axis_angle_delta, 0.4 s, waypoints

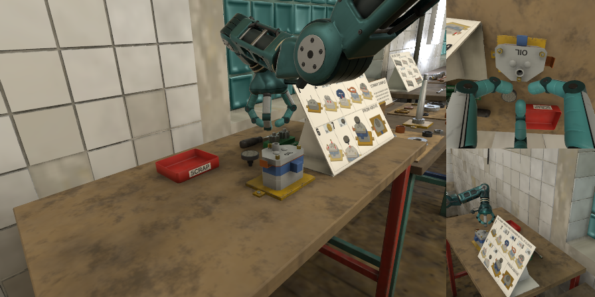R 570 -117 148, 0 0 -100, 32 95 0, 29, tips 0 -23 137, 20 11 136, -20 11 136. Base. Camera 71 353 346, 79 -51 -34, -56 -82 -8

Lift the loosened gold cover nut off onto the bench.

position: 0.1 -0.3 -5.6; rotation: -0.02 1.00 0.01 0.3; gripper: 3.0; thumb: 0.0 0.0 0.0; index: 0.0 0.1 0.0; middle: 0.0 0.1 0.0
base: 0.1 0.0 0.0
